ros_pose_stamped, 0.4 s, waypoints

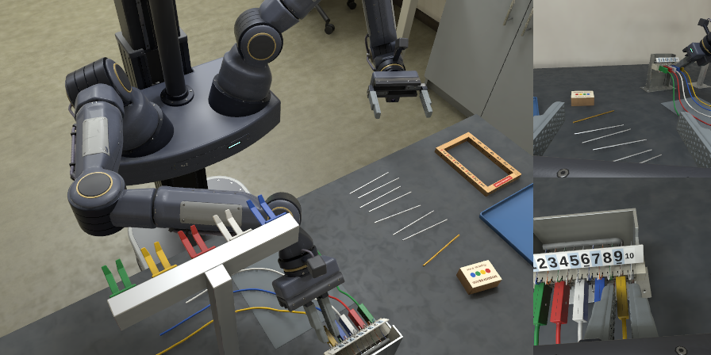R 727 -47 119, 72 -1 -70, -1 -100 0, 13. L 395 401 176, 88 -48 -7, -48 -88 1, 110. Base. Camera 986 -323 936, -57 34 -75, 51 86 0
right_pose: {position: {x: 0.7275, y: -0.0472, z: 0.1185}, orientation: {x: 0.921, y: -0.003, z: 0.389, w: 0.002}}
right_gripper: {position: 0.0126}
left_pose: {position: {x: 0.3955, y: 0.4008, z: 0.1758}, orientation: {x: 0.710, y: -0.177, z: 0.660, w: 0.171}}
left_gripper: {position: 0.1100}
base: {forward: 0.0000, left: 0.0000, turn_left: 0.000}

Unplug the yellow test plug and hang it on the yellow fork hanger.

right_pose: {position: {x: 0.7332, y: -0.0480, z: 0.1131}, orientation: {x: 0.921, y: -0.003, z: 0.389, w: 0.002}}
right_gripper: {position: 0.0127}
left_pose: {position: {x: 0.3955, y: 0.4009, z: 0.1758}, orientation: {x: 0.710, y: -0.177, z: 0.660, w: 0.171}}
base: {forward: 0.0002, left: 0.0000, turn_left: 0.001}
